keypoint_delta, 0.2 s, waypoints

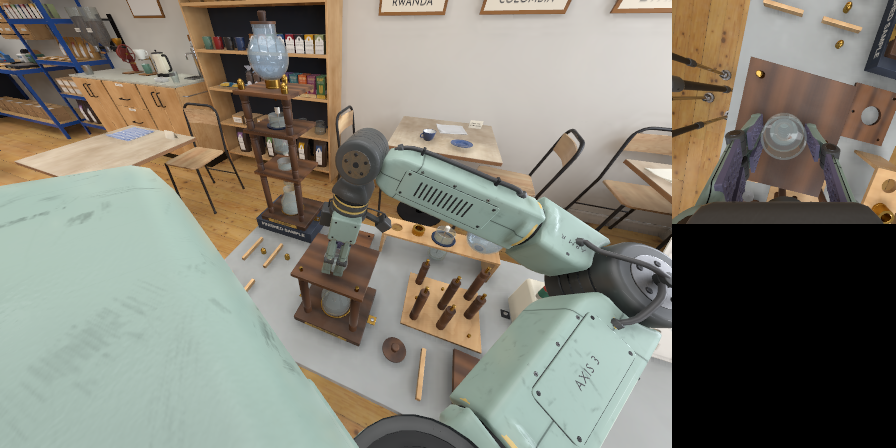R -2 392 327, -17 98 2, 14 1 99, 52. Base. Head 48 42. Camera 615, 0 67 75, 100 0 0

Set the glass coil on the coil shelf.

R500501500498500485502500515 B500500500 E499500
